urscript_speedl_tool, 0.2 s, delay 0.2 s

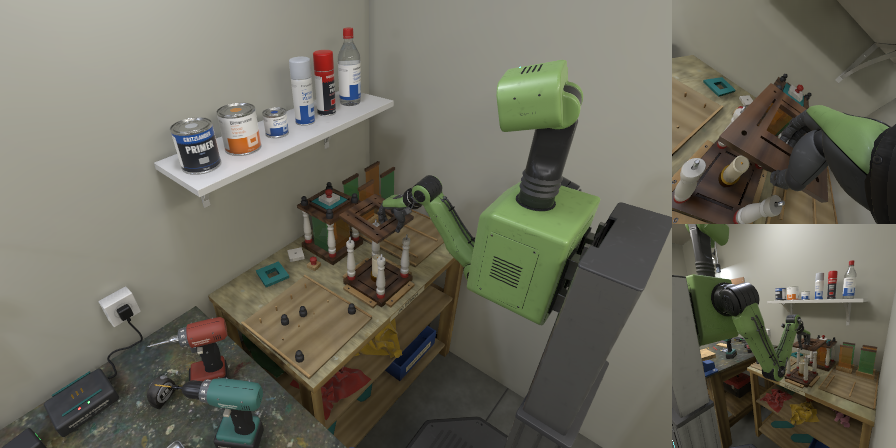R 143 810 1108, -4 99 10, -67 -10 74, 42, tips 14 19 124, 23 76 125, 6 76 125, -10 38 59. Base. Camera 1067, -3 58 81, 100 5 0

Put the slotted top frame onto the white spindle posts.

speedl(in_tool([0.054, -0.062, 0.007, 0.09, 0.10, -0.10]), a=5)
rq_move(183)
set_thumb([0.000, 0.000, 0.000])
set_index([0.000, 0.000, 0.000])
set_middle([0.000, 0.000, 0.000])
set_ring([0.000, 0.000, 0.000])
set_base([0.000, 0.000, 0.00])
